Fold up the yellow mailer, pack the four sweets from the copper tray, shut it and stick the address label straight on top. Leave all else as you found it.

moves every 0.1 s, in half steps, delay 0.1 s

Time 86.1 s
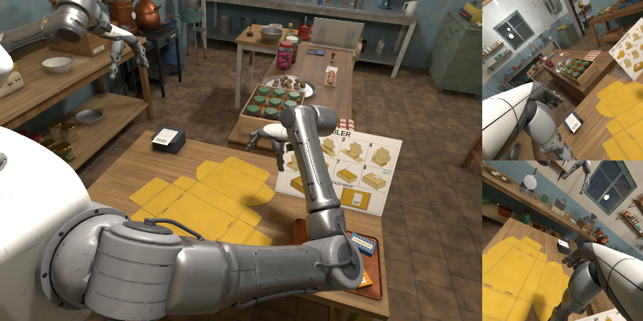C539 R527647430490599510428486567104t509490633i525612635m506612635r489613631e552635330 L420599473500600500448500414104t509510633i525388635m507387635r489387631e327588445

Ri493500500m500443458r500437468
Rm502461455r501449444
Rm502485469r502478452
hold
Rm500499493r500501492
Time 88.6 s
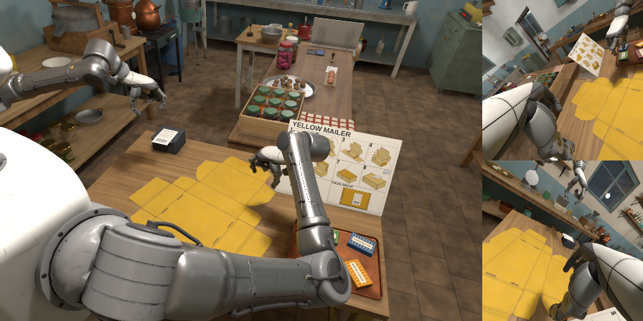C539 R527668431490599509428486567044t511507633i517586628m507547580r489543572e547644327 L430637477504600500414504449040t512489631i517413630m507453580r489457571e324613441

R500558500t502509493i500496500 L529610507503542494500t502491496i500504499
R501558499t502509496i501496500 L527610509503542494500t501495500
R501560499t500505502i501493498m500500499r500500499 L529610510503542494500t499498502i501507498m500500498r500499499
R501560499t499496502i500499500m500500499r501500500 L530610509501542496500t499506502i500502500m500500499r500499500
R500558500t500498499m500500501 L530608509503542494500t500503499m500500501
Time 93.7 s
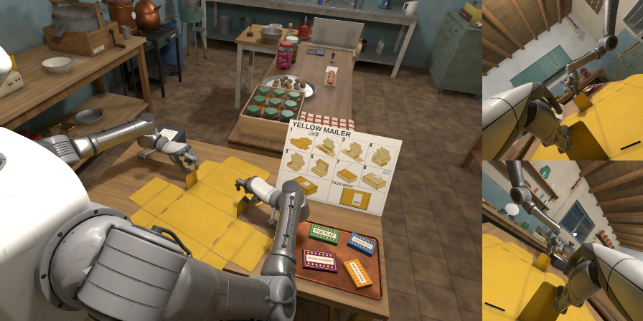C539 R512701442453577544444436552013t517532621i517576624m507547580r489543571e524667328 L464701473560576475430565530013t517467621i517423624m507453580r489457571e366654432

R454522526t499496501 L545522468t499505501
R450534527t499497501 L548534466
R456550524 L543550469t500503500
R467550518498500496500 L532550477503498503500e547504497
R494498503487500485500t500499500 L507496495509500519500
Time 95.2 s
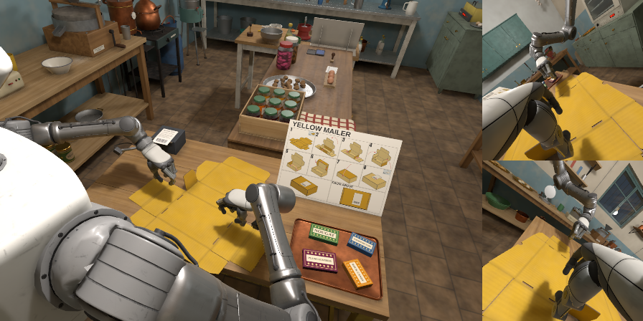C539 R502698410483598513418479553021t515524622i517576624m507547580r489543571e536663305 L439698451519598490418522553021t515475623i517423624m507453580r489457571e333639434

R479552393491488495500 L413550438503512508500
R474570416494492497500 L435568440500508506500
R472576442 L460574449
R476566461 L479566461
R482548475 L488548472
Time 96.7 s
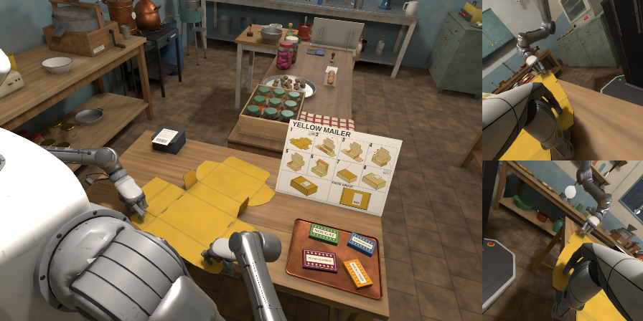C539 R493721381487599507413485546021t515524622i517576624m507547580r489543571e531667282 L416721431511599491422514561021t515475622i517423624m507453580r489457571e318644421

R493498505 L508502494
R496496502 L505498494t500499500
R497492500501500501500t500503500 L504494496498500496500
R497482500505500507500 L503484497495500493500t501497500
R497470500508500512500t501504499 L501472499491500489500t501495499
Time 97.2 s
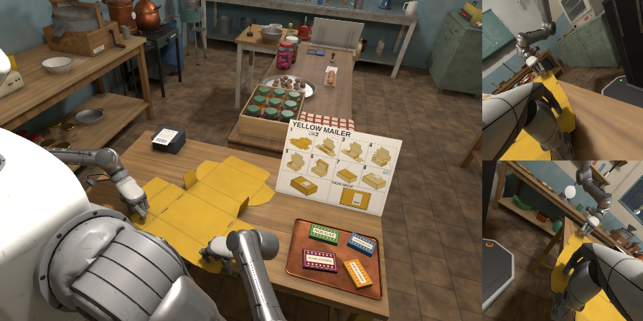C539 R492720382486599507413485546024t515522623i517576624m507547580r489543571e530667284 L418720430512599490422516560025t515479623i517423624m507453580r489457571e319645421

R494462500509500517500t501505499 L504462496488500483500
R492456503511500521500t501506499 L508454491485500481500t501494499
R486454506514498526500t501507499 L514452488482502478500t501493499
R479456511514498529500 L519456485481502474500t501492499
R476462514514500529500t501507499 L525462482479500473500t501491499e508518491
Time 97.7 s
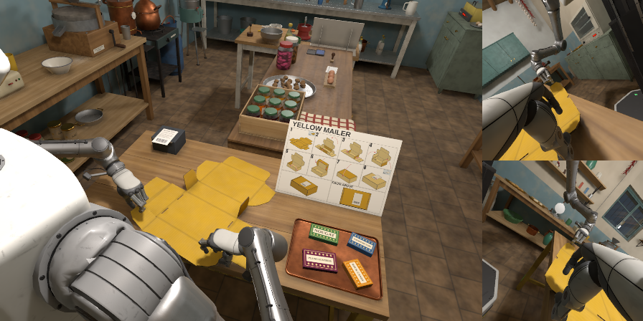C539 R490710384471594516416467544023t515522622i517576624m507547580r489543571e532666281 L420710429526594480425533558025t515479622i517423624m507453580r489457571e316643420

R471468517515500531500t501507500 L530468479478500474500
R471476517514500529500t501505500 L532478478479500475500t501493500
R474482517512500525500 L529482480482500478500t500498500
R472488515511500521500t500499500 L526486481485500481500t499503501
R472492515511500518500t499496501 L526492481488500483500t499505501
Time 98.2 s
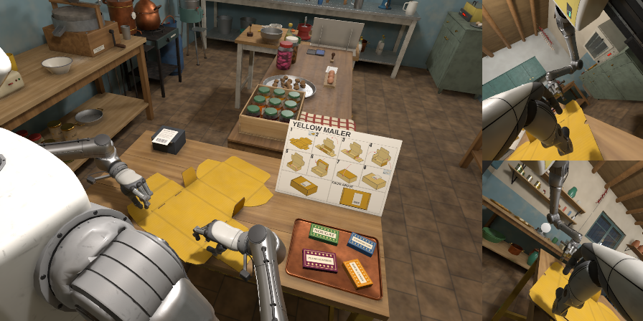C539 R481702389447580528429440538016t516529621i517576624m507547580r489543571e527670282 L429702423548580463437560549016t516470621i517423624m507453580r489457571e319650417

R468498517508500512500 L530500479491500489500
R465508520503500506500 L536506476
R459516524 L540516472
R454528529t500499500 L545528468e535524497
R454542529 L545542468e541530494
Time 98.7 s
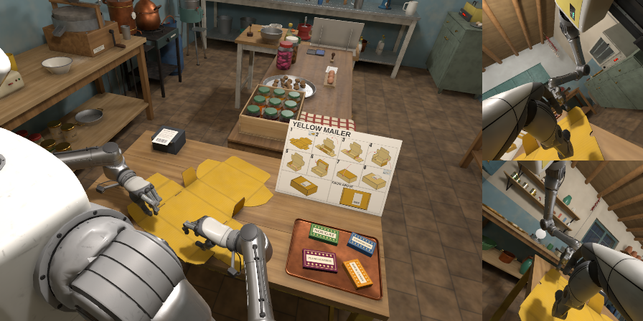C539 R471704396441574531434433535020t516526622i517576624m507547580r489543571e520675287 L439704417552574459441567546021t515475622i517423624m507453580r489457571e325657414

R459556524 L540556472e543534488
R476526511494500489500 L518524487510500509500e515500511
R505460494483500468500e540480504 L486452506524500530500
R511424494477502454500e557468518 L479414529528500540500
R496432513474506452500e540474554 L494424551526500537500
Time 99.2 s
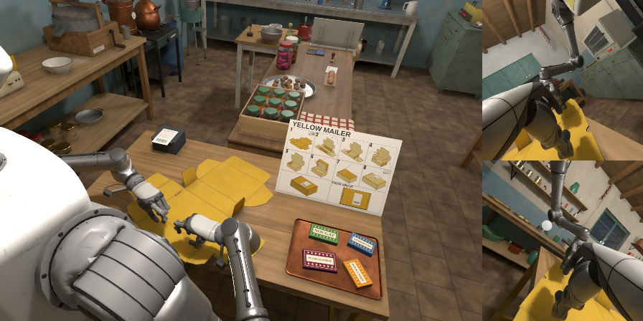C539 R466706399453585524425447540021t515525622i517576624m507547580r489543571e518676293 L442705415541585467433552552021t515475622i517423624m507453580r489457571e329656418

R491462546474514454500e511490589 L517456579517498532500
R498494579473524459500e482500611 L535486603505498524500
R498522596474530463500 L543502613499498518500
R488540598477530466500 L544506614499498518500
R473558579485522475500 L544504611499498518500
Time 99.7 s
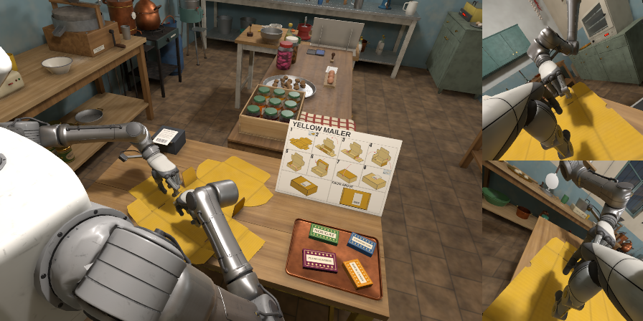C539 R466704417492600504422492562021t515525622i517576624m507547580r489543571e519673317 L449699441518595475422529555021t515475622i517423624m507453580r489457571e341641436

R457578556492510488500 L544504609501498517500
R460570531 L544506609501498517500
R481534509 L544506606501498517500
R497510497503500500500 L537504583501500514500
L519500539
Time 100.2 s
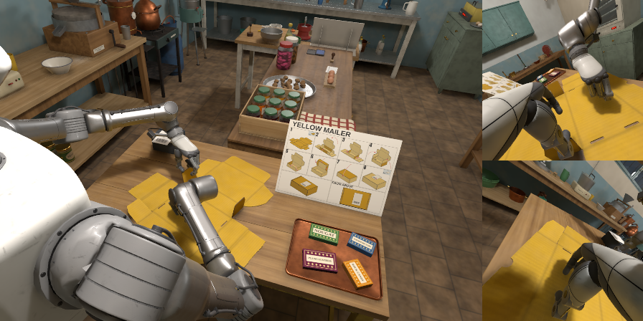C539 R459718428501600498427502568021t515525622i517576624m507547580r489543571e507675332 L460701472503596473417518554021t515475622i517423624m507453580r489457571e374635445

L505498507
hold
hold
hold
hold
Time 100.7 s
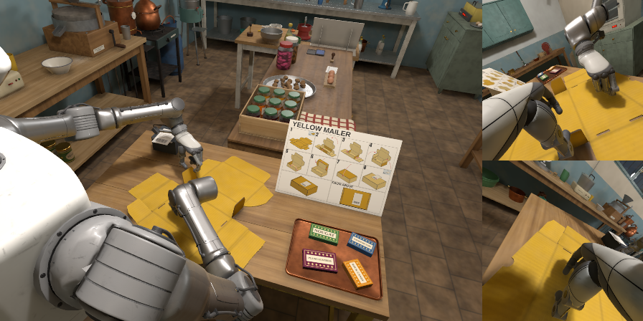C539 R459718427501600499427502568021t515525622i517576624m507547580r489543571e507675331 L461701475501597474417516554021t515475622i517423624m507453580r489457571e383633446

L503500494
R501498499
hold
hold
hold
R500464497 L478486482501500499500
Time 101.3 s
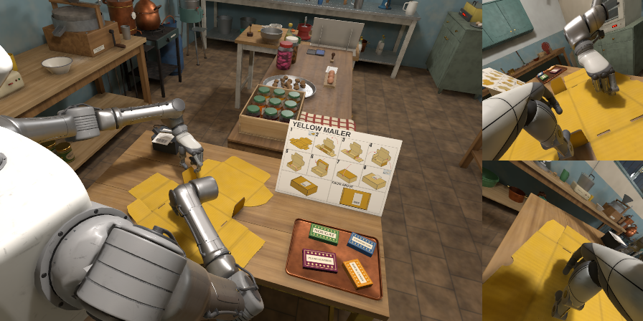C539 R459718428501600499427502568021t515525622i517576624m507547580r489543571e507675331 L461702475501597474417516554021t515475622i517423624m507453580r489457571e383633445

R504428493 L453478468504502496500e414502505
R516416468504498504500 L423484451505504491500e382506498
R532422439507494510500 L403494435504506487500e366514483
R552448412509490514500 L395500428504508487500e366512471
R565478394512488517500 L397502429505508488500e373504464
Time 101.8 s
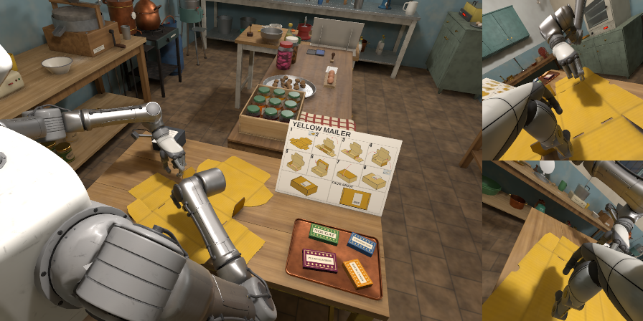C539 R464700419497600503425495566021t515525622i517577624m507547580r489543571e514673326 L443699463507597478420519558021t515475622i517423624m507453580r489457571e357635444

R570492385512486519500e557492365 L398504428502508489500e382498459
R569496384512486519500 L397504429502508489500
R566500387513488518500 L395510431504508487500
R562508394512488517500 L404520436502506489500
R541538429508492512500 L439544452501504493500
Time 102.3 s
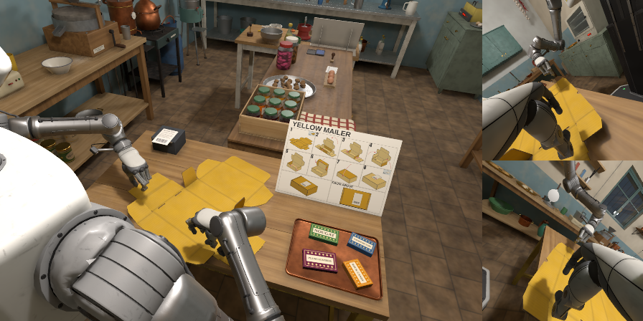C539 R481698389480597515420475554021t515525622i517577624m507547580r489543571e529669289 L416701445517597483427524564021t515475622i517423624m507453580r489457571e323633432

R519566468502496507500e489502465 L476564473
R505564491 L497562489500502500500
R500544500 L503542497
R499522499500500500500 L501520496
hold
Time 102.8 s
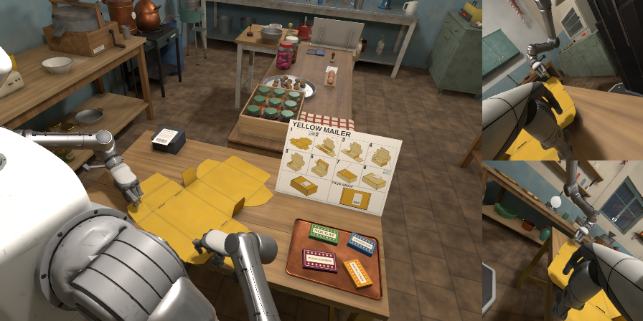C539 R485712383474595516420470551021t515525622i517576624m507547580r489543571e529668278 L411715440519597482429526565021t515475622i517423624m507453580r489457571e318639425

hold
hold
hold
hold
R499498499 L499498499
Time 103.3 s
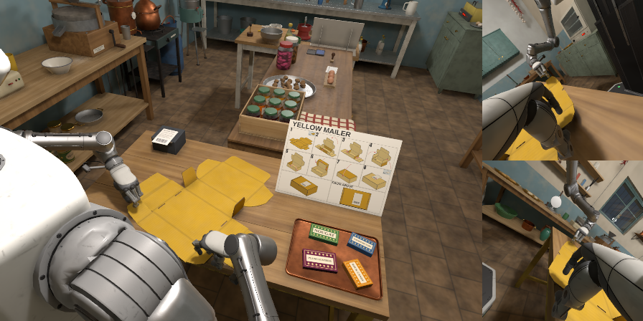C539 R485712383475595516420470551021t515525622i517576624m507547580r489543571e528668278 L411715440519597483429525565021t515475622i517423624m507453580r489457571e318639425

R497498497 L499496499
hold
hold
hold
R492498506501500501500 L507500493499500499500
R485498511503500503500 L514502485
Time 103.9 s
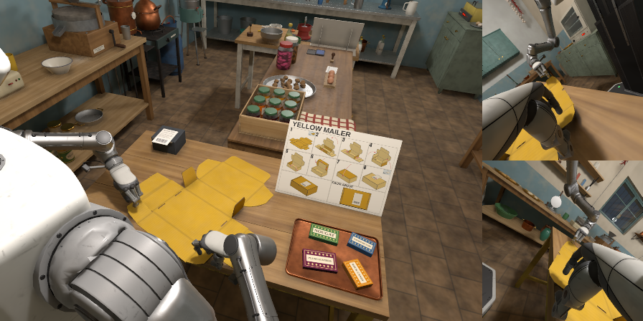C539 R484712383475595516420470551021t515525622i517576624m507547580r489543571e528668278 L411715440519597483429525565021t515475622i517423624m507453580r489457571e318639425

R485502508 L514502485e507502504
R489504506501500501500 L511500488
R493498505502500504500 L508490494497500494500
R494492503503500506500 L507480493491500489500
R494488503505500507500t501503500 L507476493488500486500
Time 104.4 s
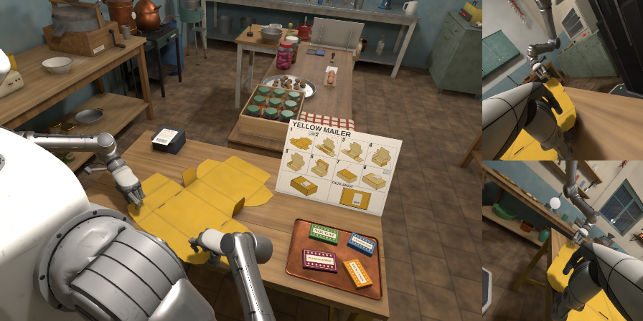C539 R481712385472594518420467551023t515522622i517577624m507547580r489543571e527669280 L414714437521596481429528565023t515478623i517423624m507453580r489457571e319639425

R494488503506500508500t501504500 L508478494488500489500t501497500
R496492502 L505486494493500493500t501496500
Rt501504500 L504494496
hold
R499500499 Lt500497499
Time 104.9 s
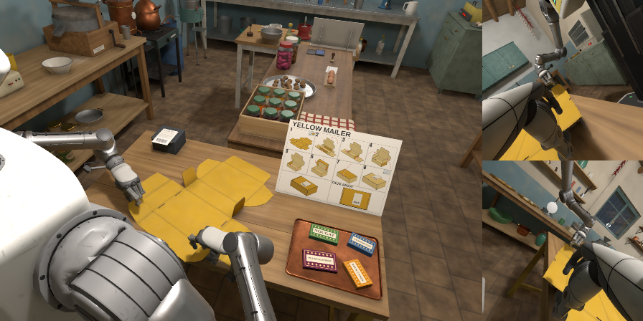C539 R480710386468593520422462550021t515525622i517576624m507547580r489543571e526669279 L415710436528593474432538562021t515476622i517423624m507453580r489457571e319641424

hold
hold
hold
R498498496 Lt500500501
Lt500501500
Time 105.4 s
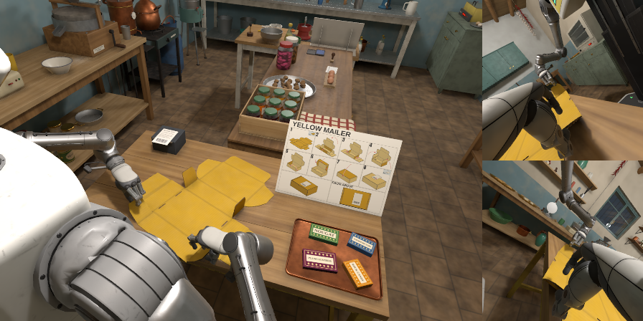C539 R480710386468593520422462550019t516526622i517576624m507547580r489543571e526670279 L415710436528592474432538562019t516474622i517423624m507453580r489457571e319641424

Rt500500499
hold
Rt500499500
hold
hold
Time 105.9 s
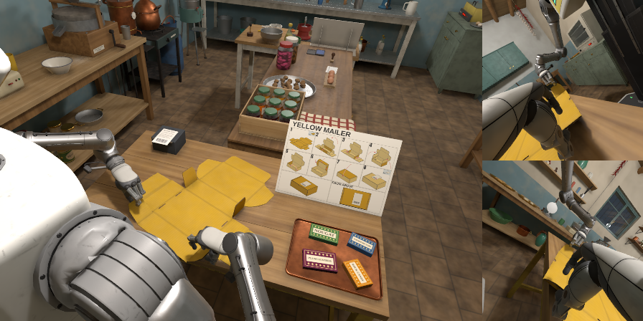C539 R480710386468593520422462550020t516525622i517576624m507547580r489543571e526670279 L415710436528592474432538562021t516475622i517423624m507453580r489457571e319641424

hold
R493488505505500507500 L511486491494500495500t500500501
R486476512509500514500 L521476484490500488500
R481474515512500519500 L526472481485500484500
R477476517515500525500 L526474478481500480500
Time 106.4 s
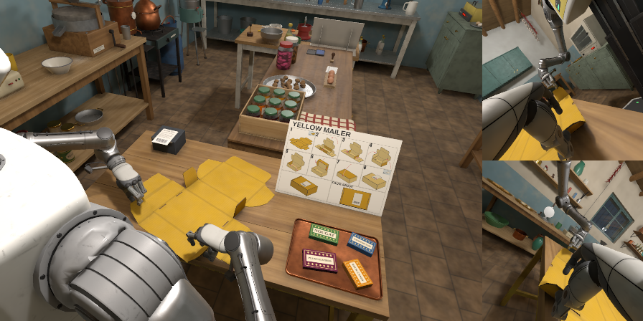C539 R478706388462589524425455548021t515525622i517577624m507547580r489543571e526670279 L419707434533589469434545560022t515476623i517423624m507453580r489457571e319642424

R477480517517500523500 L525480479481500480500
R477484517514500521500 L523486481484500482500
R475490518511500518500 L523490481485500484500
R475496518509500514500 L525496479488500486500t500500499
R471500520506500508500 L530502476494500492500e520518496
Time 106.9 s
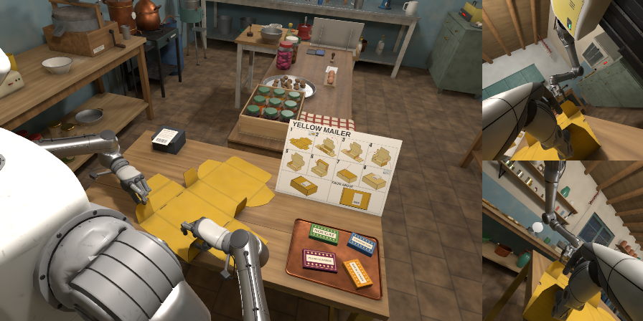C539 R470702394445576535436435541021t515524622i517577624m507547580r489543571e520674281 L426702428548576456444565551021t515476623i517423624m507453580r489457571e323649421

R466506523 L534508472e520514499
R460518528 L540518466t500499500e525522496
R456532533 L545530463e531528493
R459548530 L543548466e539534490
R467550521498500496500 L532548475503500503500
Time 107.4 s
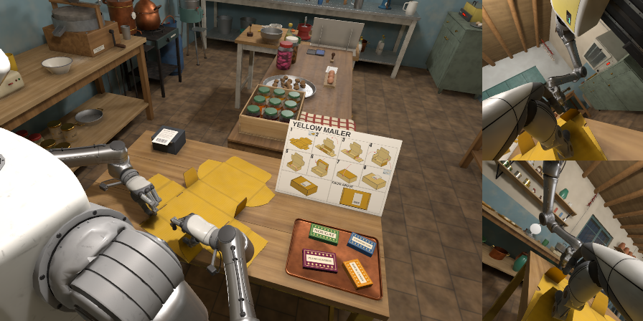C539 R460708402444574536437433540021t515525622i517577624m507547580r489543571e513679289 L437708420549574455445567550021t516475622i517423624m507453580r489457571e330655419

R492494503488498481500e513494518 L503488494518500519500
R509432490476500461500e549478518 L481424518531500534500
R504422501471504454500e540480545 L487414540531498537500
R494446527470510456500e512492584 L510440563523498534500t500501500
R498480564470520459500e485498611 L533472591512500528500
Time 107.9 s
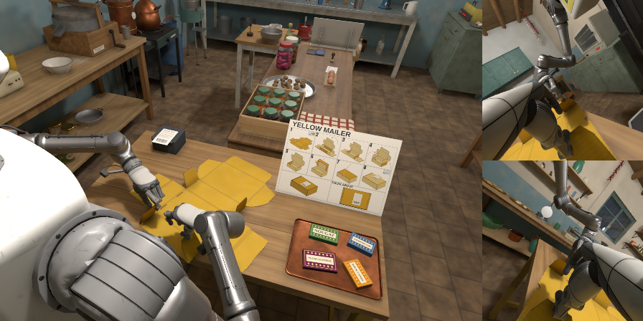C539 R459701404467592521423461551020t515525622i517576624m507547580r489543571e517677297 L437700425530591471432541561020t516475622i517423624m507453580r489457571e328643428

R507508593470528462500e465498623 L548496607505500521500
R501532599473530467500 L554506610501498517500
R490548591478526471500 L554506610501498517500
R470568568487516482500e465486582 L554504607502498518500
R458578546e485484554 L554504604502498518500
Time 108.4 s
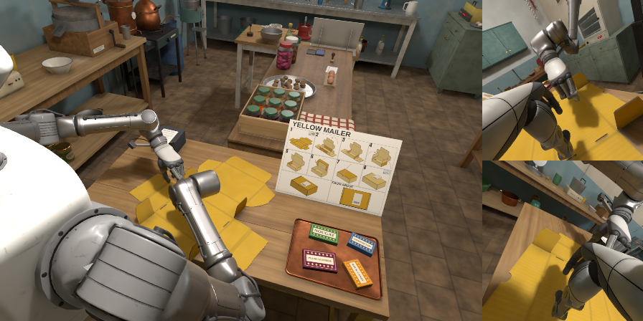C539 R459708427499600499431500573020t515525622i517577624m507547580r489543571e508676328 L449700456511596474425526561021t515475622i517423624m507453580r489457571e352637442

R474554522e495490526 L546504589502498515500
R493520505503500500500e499496507 L538502571502498513500
L532502562503498511500
L521502542
hold
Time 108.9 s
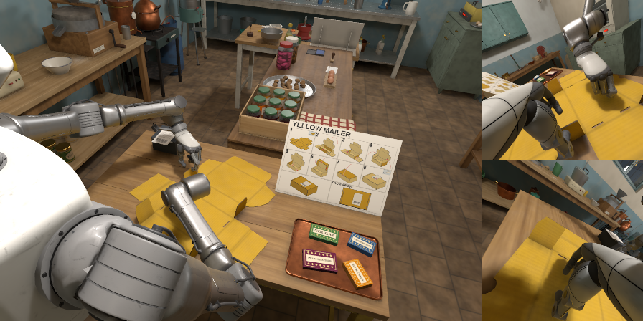C539 R454718432501600498432502574020t515525622i517577624m507547580r489543571e506673335 L460701478500596474421516560021t515475622i517423624m507453580r489457571e386630446

hold
hold
hold
L501496496
hold
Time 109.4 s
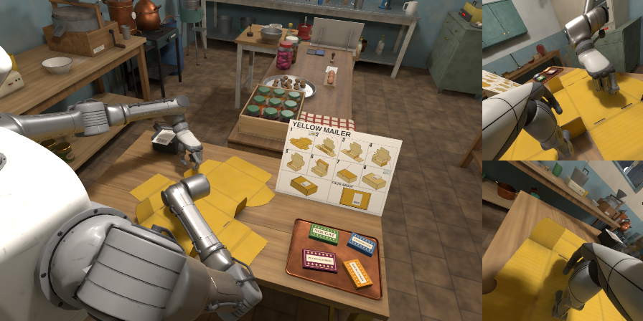C539 R454718432501600499432502574020t515525622i517577624m507547580r489543571e506674335 L460701479499597475421515560021t515475622i517423624m507453580r489457571e391629446

R501498499
R501498499
hold
hold
R504502496t500502500i500498500 L500502494500500503500t500498500i500503500
R507508495 L501504493502500504500t501495500i501505500
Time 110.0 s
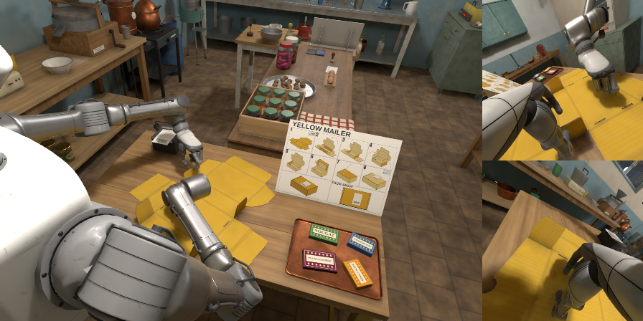C539 R454718432501600499432502574020t516525622i517576624m507547580r489543571e506673335 L460702479499597475421515560021t515475622i517423624m507453580r489457571e391629446

R508510494500498500500t501511498i502489497m500500498r500500498 L504504493504500504500i501505500
R507510493t500502500i500498500m499500500r500500501 L504506493504500504500t501496500i501505500
R504510496t500506499i501494498m500500499r500500499 L501506493504500504500t500496500i500505500
R501508499t499497501i499503501m500500501r500500501 L501506493504500504500t500496500i500505500
R500506497 L503506494t500496500i500505500
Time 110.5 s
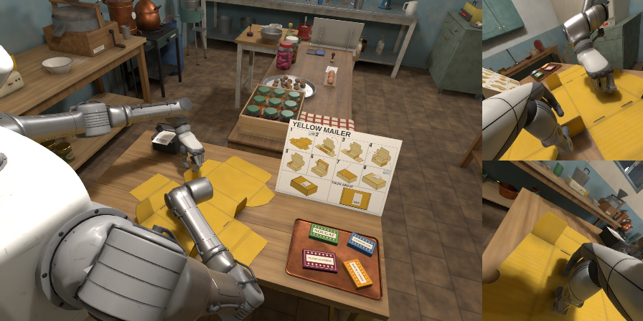C539 R456721431501600499432502573010t517532621i518569622m507547579r489543570e507674334 L461704479495597478421510560011t517469622i518431624m507453580r489457571e392629446

R500508497i499505502 L504506493502500504500t501496500i501505500
Rt499497501i499505503 L503506494503500506500t501496501i501505500
Rt499496501i499506503 L503506494504500504500t501496501i501505500
Ri499507504 L503506494503500503500t501495500i501505500
Rt499495502 L501506496503500503500t501494500i500505500
